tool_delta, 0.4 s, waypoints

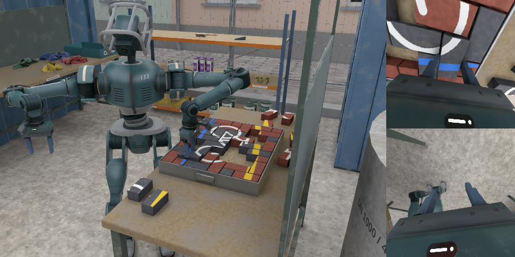R -617 641 1201, 0 100 0, -99 0 -10, 68. L -17 720 1335, 0 100 0, -42 0 -91, 52. Base. Camera 811, 0 41 91, 100 0 0

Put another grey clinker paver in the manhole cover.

R499499500499501500500 L499500511500500500489 B500500500
